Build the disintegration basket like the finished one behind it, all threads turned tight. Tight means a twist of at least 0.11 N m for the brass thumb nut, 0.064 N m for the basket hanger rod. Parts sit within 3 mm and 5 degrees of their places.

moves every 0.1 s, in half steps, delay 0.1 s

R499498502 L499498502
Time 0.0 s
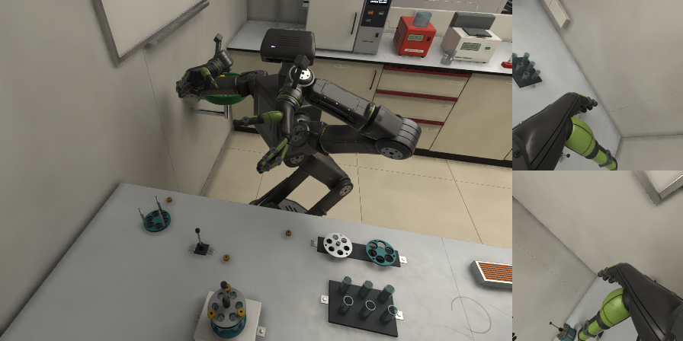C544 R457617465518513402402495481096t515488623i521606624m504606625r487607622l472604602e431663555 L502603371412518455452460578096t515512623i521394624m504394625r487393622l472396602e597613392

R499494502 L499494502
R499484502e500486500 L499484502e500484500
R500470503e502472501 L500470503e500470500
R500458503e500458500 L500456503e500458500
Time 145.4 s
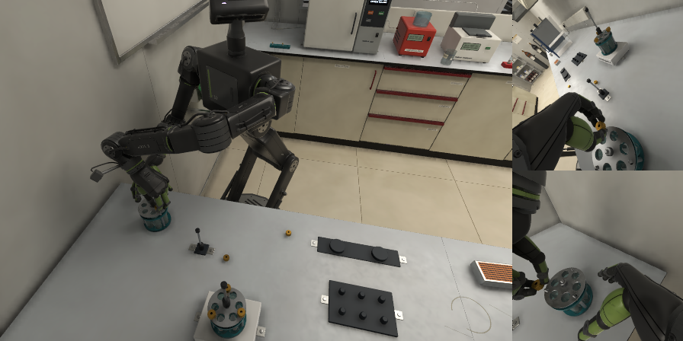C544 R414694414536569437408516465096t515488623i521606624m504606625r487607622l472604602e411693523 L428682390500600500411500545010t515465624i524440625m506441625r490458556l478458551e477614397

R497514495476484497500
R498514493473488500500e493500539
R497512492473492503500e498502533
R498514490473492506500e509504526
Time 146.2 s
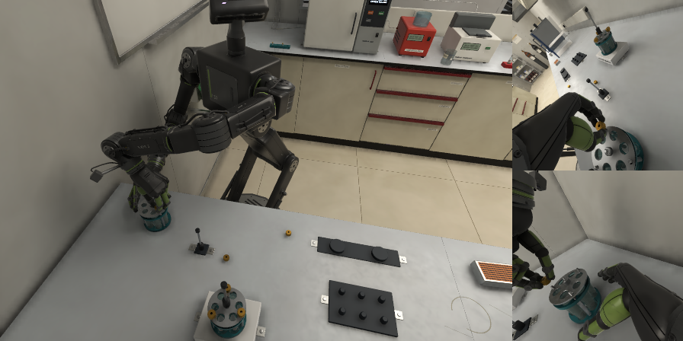C544 R413700408544544422415493448096t515488623i521606624m504606625r487607622l472604602e415695534 L428682390500600500411500545010t515465624i524440625m506441625r490458556l478458551e477614397

R515508468483498507500
R518502468492500503500
R518498468
R518498470
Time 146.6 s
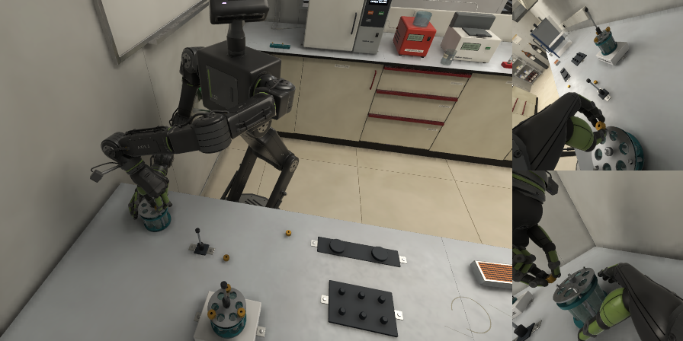C544 R416701401543537418416484448096t515488623i521606624m504606625r487607622l472604602e421697528 L428682390500600500411500545010t515465624i524440625m506441625r490458556l478458551e477614397

R518498473
R515498476 Lt500489497m500507497r500499500
R510498485
hold
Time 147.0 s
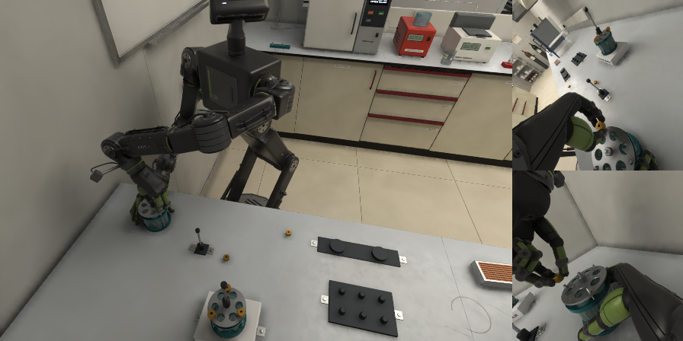C544 R419702395543537418416485449096t515488623i521606624m504606625r487607622l472604602e424697523 L428682390500600500411500545010t515465624i524440625m506441625r490458556l478458551e477614397

hold
hold
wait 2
R506496502
hold
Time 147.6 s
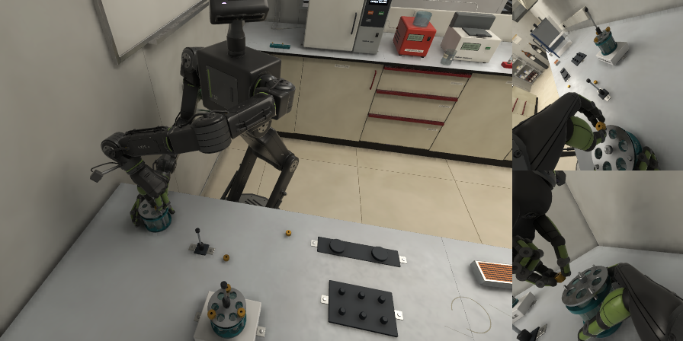C544 R419702395543537418416485449096t515488623i521606624m504606625r487607622l472604602e424697523 L428682390500600500411500545010t515466624i524441625m506441625r490457556l478458551e477614397

hold
hold
Rt500511501m500488500r500488500l500491504
hold
Rt500513501m500488500r500489500l500493504
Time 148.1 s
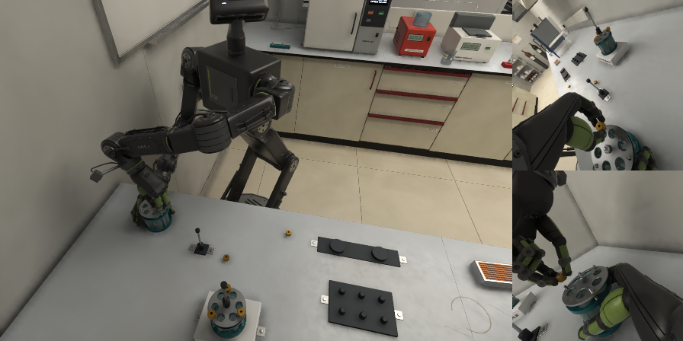C544 R419701395543537418416485449091t515496624i521606624m504597625r488597622l472597606e424698523 L428682390500600500411500545010t515466624i524441625m506441625r490457556l478458551e477614397

Rt500512500m500488500r500489500l501493503
Rt499500500m500488500r500488500l501489503
Rt500503500i500496501m500501500r500502500l500501500
Rt500512501i500490503m500504500r500506500
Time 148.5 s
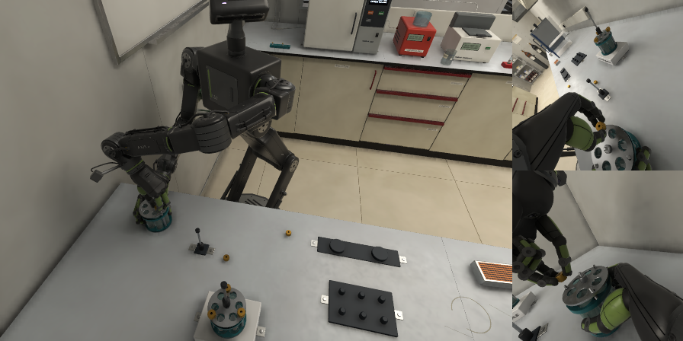C544 R419701395543537418416485449081t515500624i521606624m504586626r487589622l473589609e424698523 L428682390500600500411500545010t515466624i524441625m506441625r490457556l478458551e477614397

Rt501526500i500487504m500501500r500507500
Rt501530498i500487503m500495499r500501500
Ri500488503r500497500
Rt500529496i500484503m500492499l501497501
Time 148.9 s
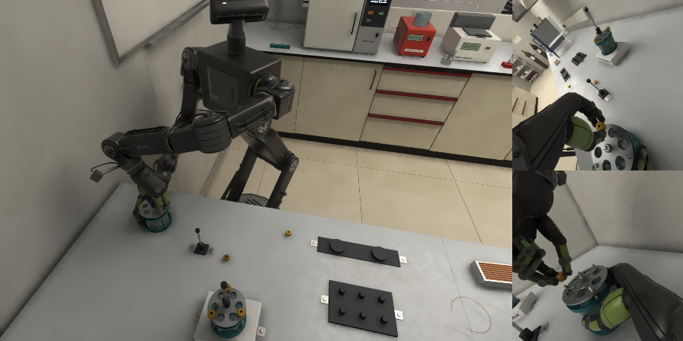C544 R420701395544537418416485448073t516507625i520601626m504589625r487594622l472596607e424698523 L428682390500600500411500545010t515466624i524441625m506441625r490457556l478458551e477614397

Rr500497500
Rt500527497i501483503r500497500
Ri501486503r500496500
Rt499527497i501488503
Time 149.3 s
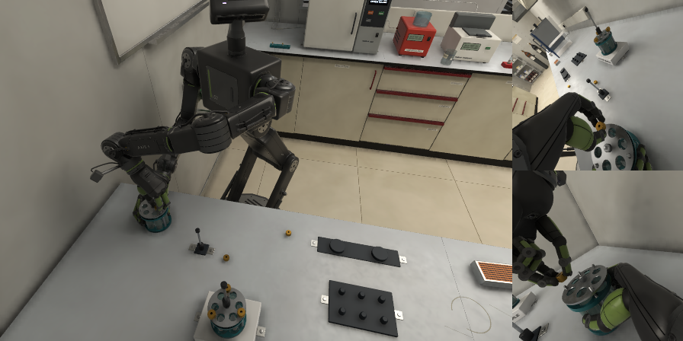C544 R420701395544537418416485449071t516508624i520599626m504589625r487591622l473593608e424698523 L428682390500600500411500545010t515466624i524441625m506441625r490457556l478458551e477614397

hold
Ri501485503
hold
Rt498527497
Lt501487496
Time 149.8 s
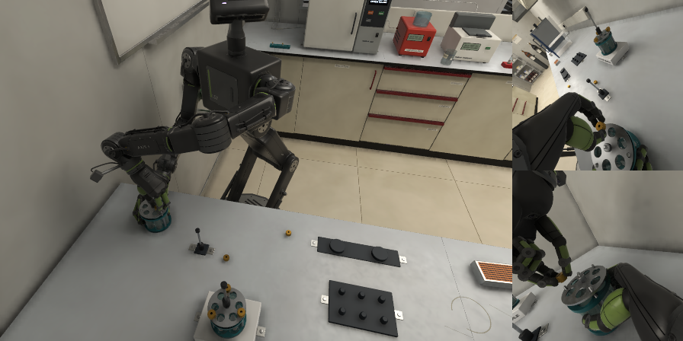C544 R419701395543537418415485449072t516508624i520601626m504589625r487591622l473593608e424698523 L428682390500600500411500545010t515466624i524441625m506441625r490457556l478458551e477614397

Ri501485503
R500498503
hold
hold
Ri501486503
Rt498527497
Rt497527497
hold
hold
hold
Ri502486503
Rr501497500
hold
Ri501487503
Rr500497500
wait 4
Ri501488502
